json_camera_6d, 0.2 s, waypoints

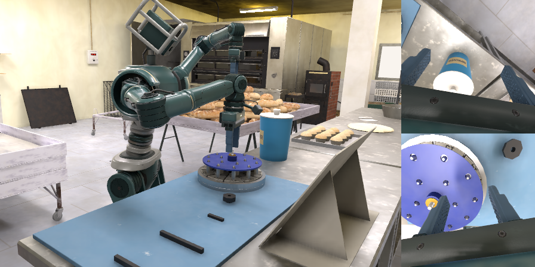R 106 43 1118, -2 98 22, -38 19 -90, 61. L 156 -268 1558, -3 98 21, 21 -20 96, 110. Base. Camera 436, 3 -98 -21
{"right": {"position": [0.106, 0.043, 1.118], "rotation": [0.925, 0.103, -0.367, -0.380, 0.191, -0.905], "gripper": 0.061}, "left": {"position": [0.156, -0.268, 1.558], "rotation": [-0.977, -0.074, 0.202, 0.213, -0.198, 0.957], "gripper": 0.110}, "base": [0.000, 0.000, 0.000]}

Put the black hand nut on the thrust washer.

{"right": {"position": [0.101, 0.059, 1.062], "rotation": [0.992, 0.049, -0.118, -0.126, 0.205, -0.971], "gripper": 0.061}, "left": {"position": [0.156, -0.268, 1.558], "rotation": [-0.977, -0.074, 0.202, 0.213, -0.198, 0.957], "gripper": 0.110}, "base": [0.000, 0.000, 0.000]}
